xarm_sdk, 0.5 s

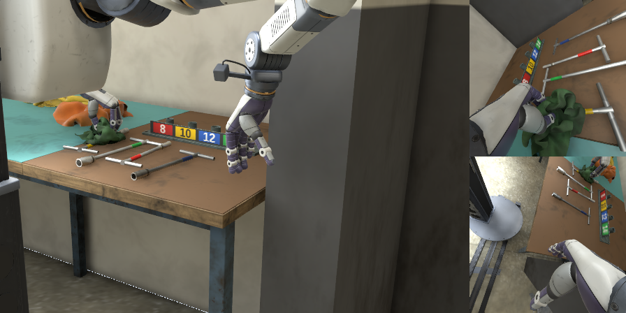R 286 -328 102, -13 -37 -92, 35 85 -39, 96, tips 15 -12 123, 21 106 124, 4 106 125, -13 107 122, -28 104 102. L 511 259 27, -1 0 -100, -52 85 0, 3, tips 18 -41 123, 21 -60 126, 4 -59 124, -12 -54 122, -28 -55 109. Camera -650 -815 439, 83 47 -29, 50 -87 3
right.set_servo_cartesian([285.9, -327.9, 102.0, -157.2, 1.1, 157.9])
right.set_gripper_position(850)
right.move_thumb(14.9, -12.1, 123.0)
right.move_index(21.1, 105.7, 124.2)
right.move_middle(4.0, 106.3, 125.3)
right.move_ring(-12.5, 106.7, 121.6)
right.move_little(-28.1, 104.4, 102.2)
left.set_servo_cartesian([511.5, 259.1, 27.4, 179.8, -0.5, -148.8])
left.set_gripper_position(31)
left.move_thumb(18.1, -40.8, 122.7)
left.move_index(20.6, -59.7, 126.2)
left.move_middle(3.6, -58.8, 124.2)
left.move_ring(-12.4, -53.9, 121.7)
left.move_little(-28.0, -55.2, 109.2)

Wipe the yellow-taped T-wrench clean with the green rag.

right.set_servo_cartesian([286.4, -327.5, 101.9, -157.2, 1.1, 157.9])
right.move_thumb(14.9, -12.0, 123.1)
right.move_index(21.1, 105.6, 124.3)
right.move_ring(-12.6, 106.7, 121.6)
left.set_servo_cartesian([464.0, 254.4, 24.3, 179.6, -0.4, -148.7])
left.set_gripper_position(0)
left.move_thumb(17.3, -58.0, 115.5)
left.move_index(20.0, -43.8, 120.3)
left.move_middle(3.9, -54.7, 122.7)
left.move_ring(-12.4, -53.5, 121.6)
